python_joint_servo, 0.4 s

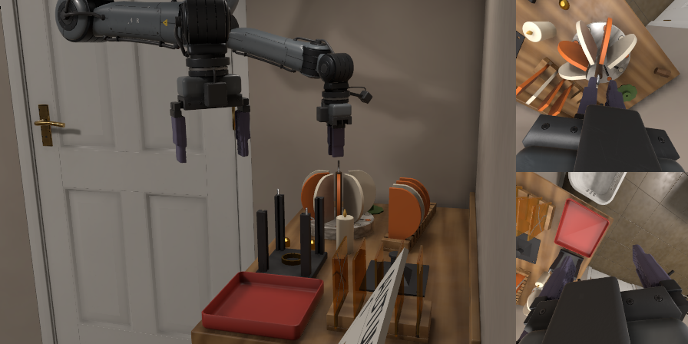R joints -39 -8 13 131 50 -92 -13, 160 -350 1120, 0 0 -100, -78 -62 0, 94. L joints -27 8 -1 107 -34 -78 -111, 250 232 1007, 0 0 -100, -51 86 0, 19. Torso joints 785. Base. Camera 542 -1247 1310, -31 92 -23, 95 31 -3
right.servo_j([-0.683, -0.136, 0.219, 2.294, 0.865, -1.613, -0.219])
right.gripper.move(0.094)
left.servo_j([-0.464, 0.143, -0.024, 1.859, -0.591, -1.353, -1.936])
left.gripper.move(0.019)
torso.move(0.785)
base.move(0.000, 0.000, 0.000)

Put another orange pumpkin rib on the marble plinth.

right.servo_j([-0.684, -0.134, 0.218, 2.294, 0.865, -1.614, -0.218])
left.servo_j([-0.356, 0.067, -0.039, 1.785, -0.306, -1.417, -1.625])
